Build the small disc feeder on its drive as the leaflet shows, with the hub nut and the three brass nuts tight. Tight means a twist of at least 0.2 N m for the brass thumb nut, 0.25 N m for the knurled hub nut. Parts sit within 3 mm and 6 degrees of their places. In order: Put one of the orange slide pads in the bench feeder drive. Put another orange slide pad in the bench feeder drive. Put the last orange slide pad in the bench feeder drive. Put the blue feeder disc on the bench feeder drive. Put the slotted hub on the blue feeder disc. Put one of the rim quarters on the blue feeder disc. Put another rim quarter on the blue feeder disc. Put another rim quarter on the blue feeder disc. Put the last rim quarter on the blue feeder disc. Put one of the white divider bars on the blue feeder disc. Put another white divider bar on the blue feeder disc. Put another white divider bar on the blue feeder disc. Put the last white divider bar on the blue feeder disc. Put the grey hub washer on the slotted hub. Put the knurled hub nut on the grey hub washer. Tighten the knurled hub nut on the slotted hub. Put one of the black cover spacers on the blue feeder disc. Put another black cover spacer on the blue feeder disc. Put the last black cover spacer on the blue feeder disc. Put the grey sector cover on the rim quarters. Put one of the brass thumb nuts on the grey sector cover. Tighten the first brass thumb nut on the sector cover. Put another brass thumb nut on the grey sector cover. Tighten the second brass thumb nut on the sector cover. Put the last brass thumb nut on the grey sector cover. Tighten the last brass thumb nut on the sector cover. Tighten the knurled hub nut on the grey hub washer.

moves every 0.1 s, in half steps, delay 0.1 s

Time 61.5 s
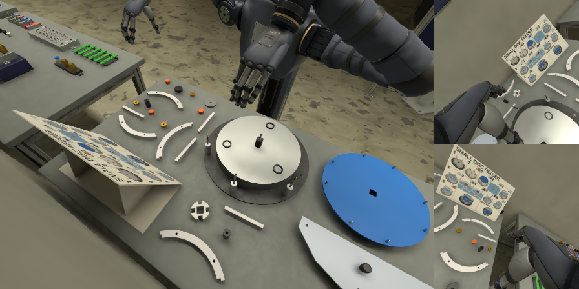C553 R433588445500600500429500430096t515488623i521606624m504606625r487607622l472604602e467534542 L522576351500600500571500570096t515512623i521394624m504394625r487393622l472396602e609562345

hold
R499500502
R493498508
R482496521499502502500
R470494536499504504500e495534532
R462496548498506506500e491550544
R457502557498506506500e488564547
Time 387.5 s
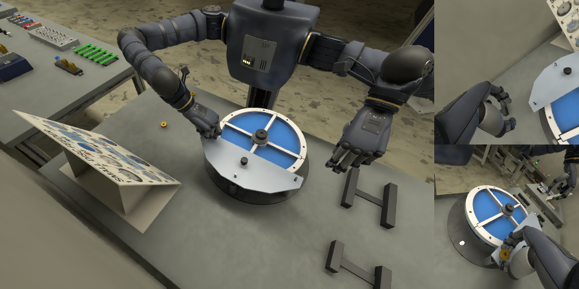C553 R493628358499600501592501460018t514531623i524564625m506564624r491540561l479540555e425584429 L573601316500600501551500586031t515476624i524430626m506430625r490460566l478461559e658581359

R499500502498586499500l500500498
R501500503498582499500
R501500503498580499500r499501498l500501498e498470512
R501500503500582500500e505490493
R501500503500586500500
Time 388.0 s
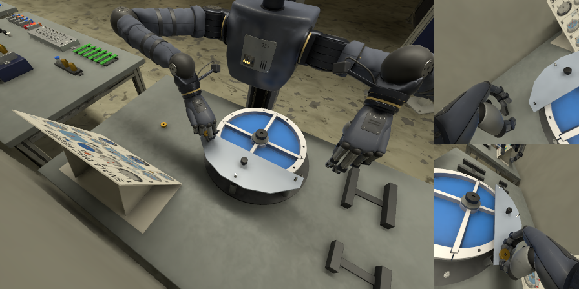C553 R494628358500600501531501405018t514531623i524564625m506563624r490540557l479541552e423574434 L574601316500600501551500586031t515476624i524430626m506430625r490460566l478461559e658581359

R502500501500588500500
R502500501499596502500t504517495r500502499l500501499
R502500501499606502500
R503500499499610502500e567482411
R503500499499610502500e577478412
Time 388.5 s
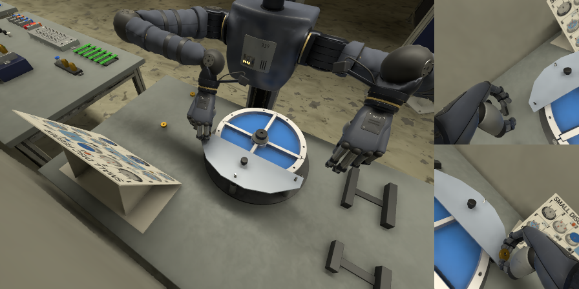C553 R494628358501600500450501414018t515531624i524564625m506563624r490542556l478542551e434571418 L573601316500600500551500586031t515476624i524430626m506430625r490460566l478461559e658581359

R503500499501610503500e586456422
R503500499501612503500t503514496i499492498m500494498e594434435
R501498498501612503500t501505498i499497499m500498499e596430451
R501498498501606503500t500499500i500501500m500501500e579456462
R501498498499568502500t500498500i500502500m500502500
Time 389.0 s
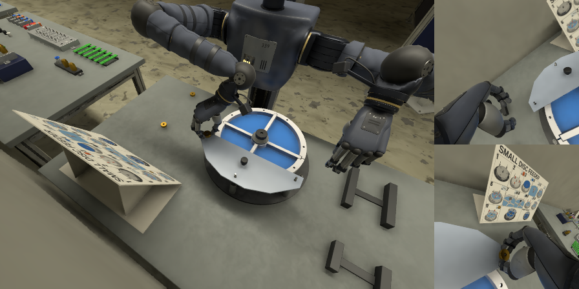C553 R494628358500600500400500504021t514529624i524565625m506565625r490542556l478542551e457558403 L574601316500600501551500586031t515476624i524430626m506430625r490460566l478461559e658581359

R500498500500520500500t501497500i500503500m500503500
R499500502500464500500t501496500i500504500m500503500
R499500502500418500500t500494500i500505500m500506500r500498503l500499503e463480534
R499500504500396500500i500504500r500498506
R499500504500392500500i500503500r500500505l501497504e433488559
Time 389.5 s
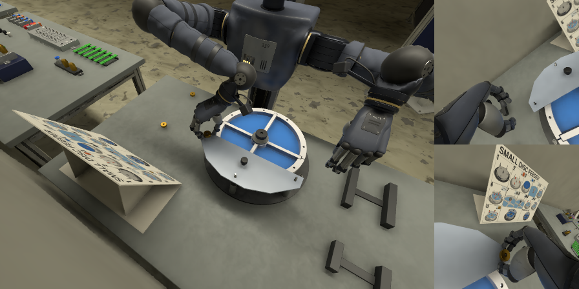C553 R494628358500600500409500459033t515523624i524570625m506571625r490540559l478541553e451555408 L574601316500600501551500586031t515476624i524430626m506430625r490460566l478461559e658581359

R499500502501390498500r500500503l501499504
R499500502501390498500t500499501r500500502l500499504e422508577
R499500502500390500500r500500502
R497500501498392499500r500500502l500500502e432524580
R497500501499402497500r500500502
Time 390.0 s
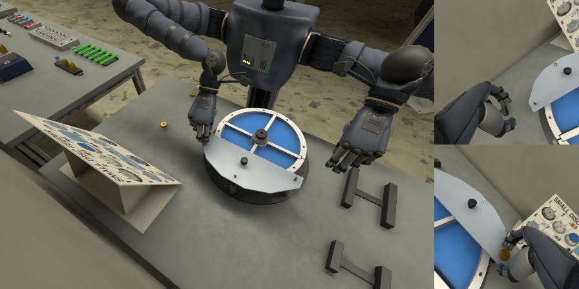C553 R494628358499600500488500401036t515522625i524572625m506572625r490541564l478539559e432557427 L574601316500600501551500586031t515476624i524430626m506430625r490460566l478461559e658581359

R497500501501414498500m501500501r500500502
R498500499501422498500
R499500497501426498500
R499500497499430497500
R499498497499430497500e483564500
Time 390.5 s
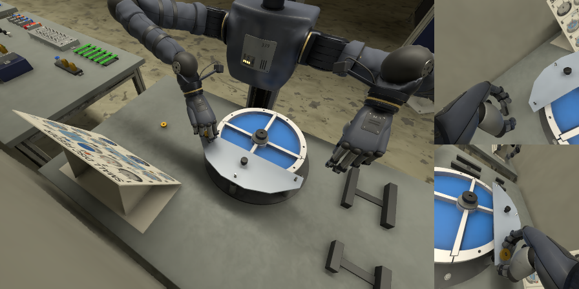C553 R494628358499600500557500418036t515522625i524572625m507572626r490541566l478539559e425564435 L574601316500600501551500586031t515476624i524430626m506430625r490460566l478461559e658581359

R499500497501424498500e486598485
R498502499500416500500e501608466
R498502499500408500500
R499500497500398500500
R501498496500392500500t500508500i500493500m500492500
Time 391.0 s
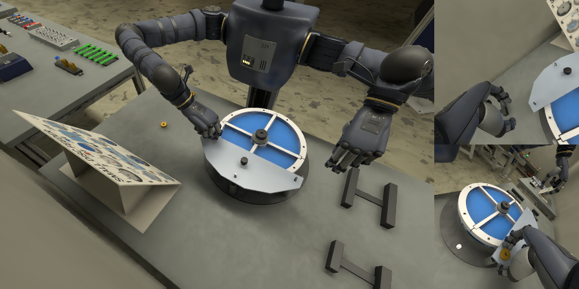C553 R493628358500600500599500485036t515522625i524572625m507572626r490541566l478539559e427585425 L573601316500600500551500586031t515476624i524430626m506430625r490460566l478461559e658581359

R503500499500390500500t500512500i500489500m500488500
R501500498500410500500t500503499i500499500m500498499
R501500498501452503500t501507498i499498499m499497498r500500499l501500499
Rt501515495i499495498m499494497r500500497l501500497
Rt502517495i499492498m499492497
